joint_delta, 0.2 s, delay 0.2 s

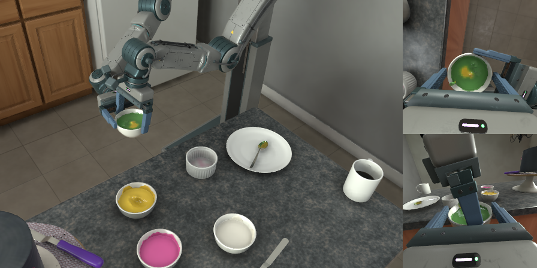R joints 47 -19 22 85 -62 69, 720 216 84, 17 98 -2, 98 -17 0, 101. L joints 39 -2 74 -2 -103 1, 721 220 82, 17 0 -99, 0 -100 0, 110. Torso joints 891. Camera 1218 954 815, -55 -50 -67, -71 70 7

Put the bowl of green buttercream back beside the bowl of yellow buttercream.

R499500503500499501491 L500501500501500500483
